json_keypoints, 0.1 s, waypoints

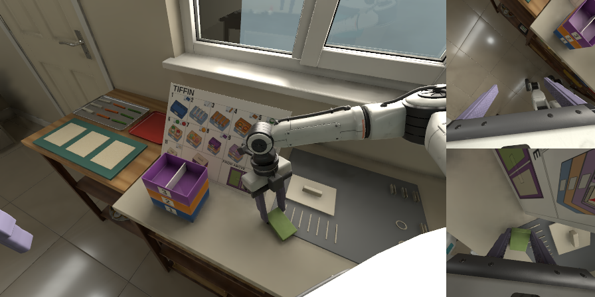R 357 -292 31, -29 -13 -95, 10 -99 11, 53. L 362 251 295, 0 0 -100, 0 -100 0, 128. Base. Head -24 44. Camera 145 -33 585, 66 -29 -70, -41 -91 0
{"right": {"points": [392.4, -276.1, 145.1, 353.6, -255.7, 27.5, 361.0, -328.0, 35.3]}, "left": {"points": [362.1, 250.9, 414.8, 362.2, 176.9, 294.8, 362.2, 324.9, 294.9]}, "base": [0.0, 0.0, 0.000], "head": [-0.418, 0.769]}

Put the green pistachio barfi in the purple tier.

{"right": {"points": [391.5, -276.3, 144.8, 353.4, -256.5, 27.3, 360.4, -326.6, 34.6]}, "left": {"points": [361.7, 250.5, 414.7, 361.8, 176.6, 294.6, 361.8, 324.6, 294.7]}, "base": [0.1, 0.0, 0.000], "head": [-0.416, 0.768]}
